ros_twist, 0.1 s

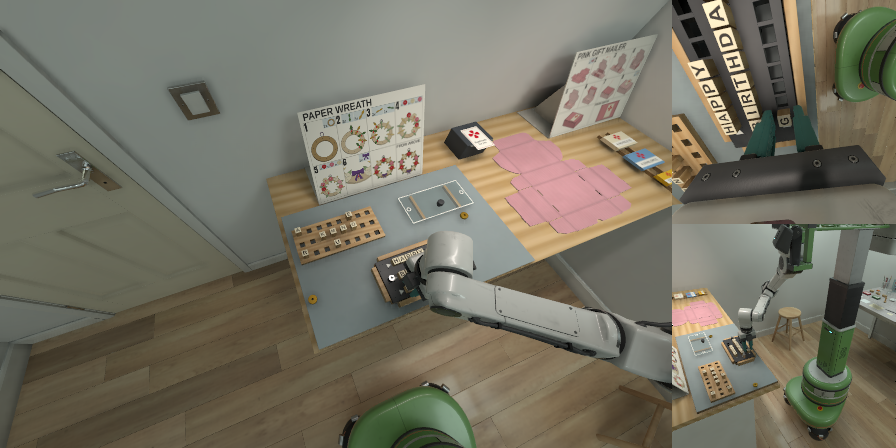R 570 -69 68, 0 -1 -100, -100 0 0, 28. Base. Head -20 61. Camera 504 172 671, 46 -17 -87, -34 -94 0

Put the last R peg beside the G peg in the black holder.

twist: {linear: {x: 0.113, y: 0.135, z: 0.116}, angular: {x: 0.00, y: 0.00, z: 0.00}}
gripper: {position: 0.028}
cmd_vel: {linear: {x: 0.000, y: 0.000}, angular: {z: 0.00}}
head: {pan: 0.00, tilt: 0.00}
